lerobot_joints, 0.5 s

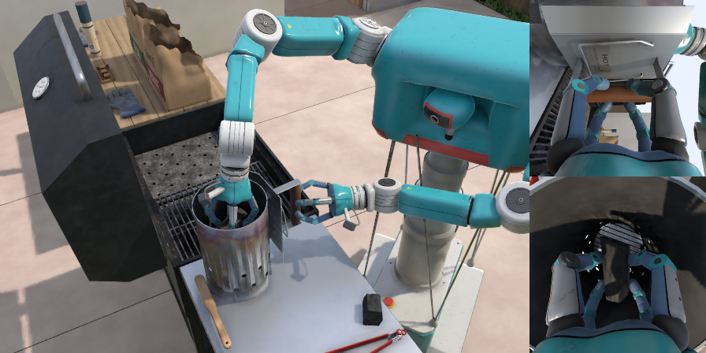R joints 104 59 -112 74 -70 62 -5, 606 -353 194, 21 -4 -98, -81 -57 -15, 50, tips 0 -33 122, 27 0 122, 0 31 123, -30 0 122. L joints 66 0 -83 76 -43 -35 -27, 453 -259 158, 55 -83 0, 59 39 71, 33, tips 0 24 122, 25 0 123, 0 -22 122, -22 0 122. Torso joints 381. Camera 1213 116 1016, -63 -39 -67, -49 87 -5
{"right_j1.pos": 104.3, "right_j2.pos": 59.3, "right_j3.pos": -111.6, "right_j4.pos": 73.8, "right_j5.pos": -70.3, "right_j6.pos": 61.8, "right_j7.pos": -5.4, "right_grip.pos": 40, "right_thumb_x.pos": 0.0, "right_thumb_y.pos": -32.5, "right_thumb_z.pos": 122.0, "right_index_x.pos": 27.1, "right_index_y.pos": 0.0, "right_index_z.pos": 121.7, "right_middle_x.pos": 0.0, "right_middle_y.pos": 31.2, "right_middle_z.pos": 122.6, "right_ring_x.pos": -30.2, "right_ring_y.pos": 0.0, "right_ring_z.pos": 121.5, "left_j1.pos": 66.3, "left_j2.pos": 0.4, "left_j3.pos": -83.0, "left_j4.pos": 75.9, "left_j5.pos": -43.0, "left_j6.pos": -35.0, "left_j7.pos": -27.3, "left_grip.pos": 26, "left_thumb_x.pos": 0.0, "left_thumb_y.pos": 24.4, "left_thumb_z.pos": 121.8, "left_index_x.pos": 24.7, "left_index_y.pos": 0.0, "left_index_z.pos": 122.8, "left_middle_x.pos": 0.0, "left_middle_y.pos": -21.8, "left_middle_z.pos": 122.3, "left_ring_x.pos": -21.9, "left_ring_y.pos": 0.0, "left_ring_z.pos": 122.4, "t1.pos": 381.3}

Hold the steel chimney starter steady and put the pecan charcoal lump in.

{"right_j1.pos": 96.5, "right_j2.pos": 56.0, "right_j3.pos": -112.4, "right_j4.pos": 72.8, "right_j5.pos": -73.9, "right_j6.pos": 53.9, "right_j7.pos": -3.2, "right_grip.pos": 28, "right_thumb_x.pos": 0.0, "right_thumb_y.pos": -18.3, "right_thumb_z.pos": 117.3, "right_index_x.pos": 9.1, "right_index_y.pos": 0.0, "right_index_z.pos": 114.6, "right_middle_x.pos": 1.0, "right_middle_y.pos": 9.2, "right_middle_z.pos": 113.6, "right_ring_x.pos": -9.0, "right_ring_y.pos": 0.0, "right_ring_z.pos": 113.9, "left_j1.pos": 66.2, "left_j2.pos": 0.5, "left_j3.pos": -83.1, "left_j4.pos": 76.0, "left_j5.pos": -42.9, "left_j6.pos": -35.2, "left_j7.pos": -27.4, "left_grip.pos": 14, "left_thumb_x.pos": 0.0, "left_thumb_y.pos": 10.6, "left_thumb_z.pos": 115.9, "left_index_x.pos": -0.3, "left_index_y.pos": -5.0, "left_index_z.pos": 110.8, "left_middle_x.pos": 0.0, "left_middle_y.pos": 1.2, "left_middle_z.pos": 110.3, "left_ring_x.pos": 0.1, "left_ring_y.pos": -5.0, "left_ring_z.pos": 111.4, "t1.pos": 381.2}
